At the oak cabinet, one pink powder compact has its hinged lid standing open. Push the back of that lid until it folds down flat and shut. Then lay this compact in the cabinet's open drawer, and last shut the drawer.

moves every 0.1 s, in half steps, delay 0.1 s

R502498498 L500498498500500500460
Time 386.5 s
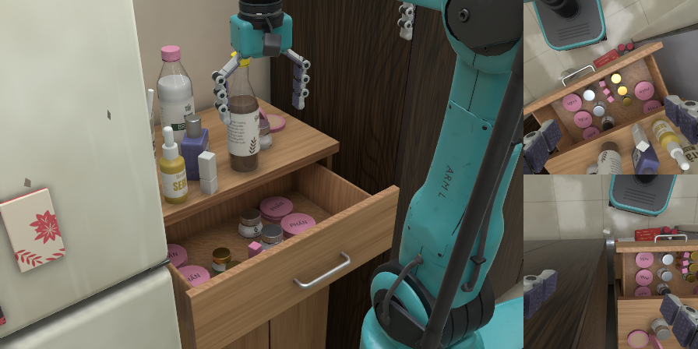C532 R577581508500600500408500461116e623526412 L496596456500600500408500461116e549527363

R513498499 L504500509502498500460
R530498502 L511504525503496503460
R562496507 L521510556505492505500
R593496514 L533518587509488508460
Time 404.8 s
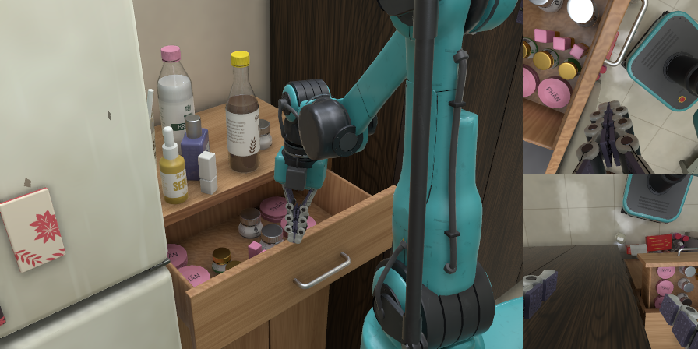C532 R608581513500600500408500461116e626526408 L514657453495600496595504470000e540527385

L556594543515510495500
L536582540511508496500
L523554527507506497500
L514528513
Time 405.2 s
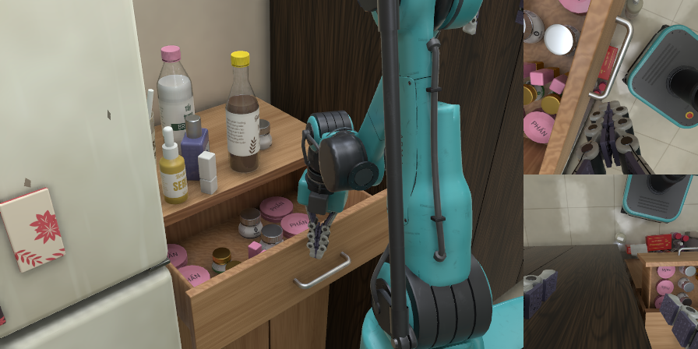C532 R607581513500600500408500461116e626526408 L521671459496600503594505466000e537532401

hold
hold
hold
hold
L495498505502500500500
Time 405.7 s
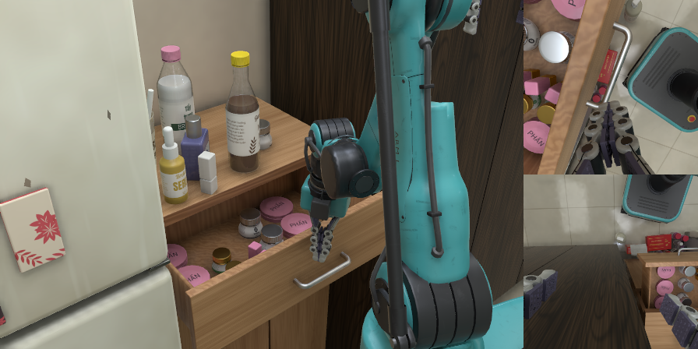C532 R608581513500600500408500461116e626526408 L522673460497600504594504465000e537533403

L487500514
L479502524503500503500
L472502535507500506500
L463502547512500509500
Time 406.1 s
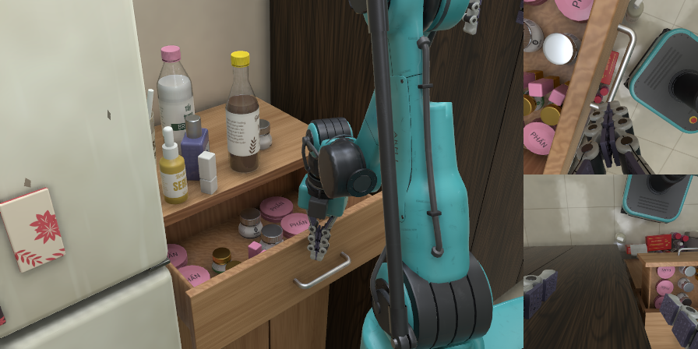C532 R608581513500600500408500461116e626526408 L520673462496600505594505465000e536534405

L455502558517500514500
L443502574525500518500
L435502584528500520500
L432502590530500523500
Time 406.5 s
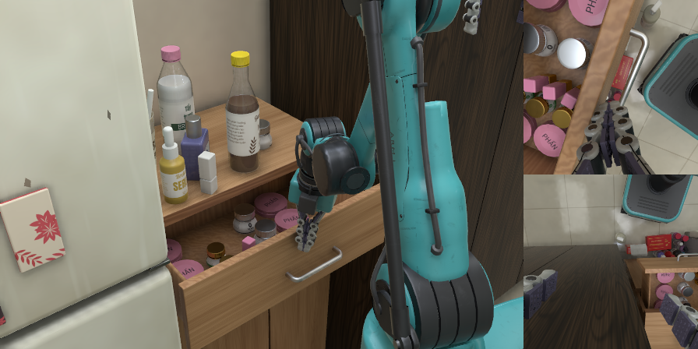C532 R608581513500600500408500461116e626526408 L513674472489598514593515466000e534535409

L429502593532500523500
L431502592531500525500
L432502590532500523500
L437502583530500523500
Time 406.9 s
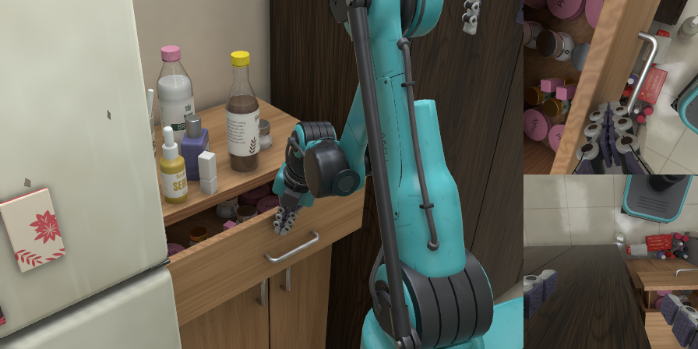C532 R608581513500600500408500461116e626526408 L502675487477592531590533470000e531540416

L441500575526500520500
L452500563519500514500
L461498551514500511500
L472498537
